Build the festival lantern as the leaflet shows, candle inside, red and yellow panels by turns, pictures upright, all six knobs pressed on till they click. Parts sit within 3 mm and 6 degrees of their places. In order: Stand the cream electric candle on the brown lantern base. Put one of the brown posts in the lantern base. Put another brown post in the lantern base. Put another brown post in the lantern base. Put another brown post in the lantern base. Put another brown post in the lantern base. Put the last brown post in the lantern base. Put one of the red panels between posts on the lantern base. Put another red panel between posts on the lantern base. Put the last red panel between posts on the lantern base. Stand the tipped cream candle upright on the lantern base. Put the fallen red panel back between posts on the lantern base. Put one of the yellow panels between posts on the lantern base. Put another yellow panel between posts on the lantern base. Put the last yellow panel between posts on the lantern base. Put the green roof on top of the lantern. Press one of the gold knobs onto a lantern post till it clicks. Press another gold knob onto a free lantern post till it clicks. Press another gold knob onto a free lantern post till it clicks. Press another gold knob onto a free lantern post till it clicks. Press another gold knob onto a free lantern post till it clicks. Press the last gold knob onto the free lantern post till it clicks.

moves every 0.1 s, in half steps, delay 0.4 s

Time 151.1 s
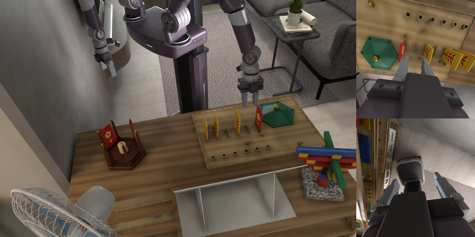C544 R385709565500600501437499578094e391583577 L564708474502599484401500484036e532593511

L501522504
L499508504
hold
hold
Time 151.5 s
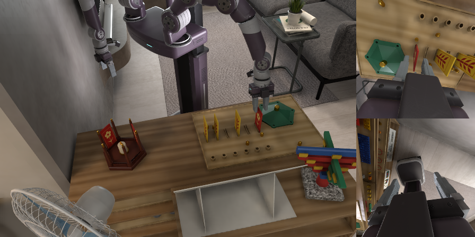C544 R385709565500600501437499578094e391583577 L571718475503599483401500483036e538603511

L500502502
L498504500500502502464
L498502500
hold
hold
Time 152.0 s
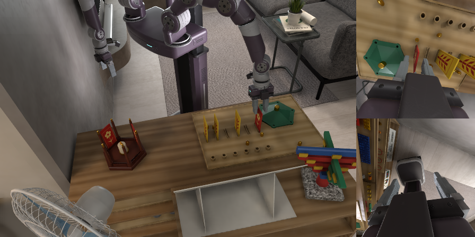C544 R385710565500600501437499578094e391583577 L571719475503598483402500483036e538604510

hold
hold
L499482504
L499460504
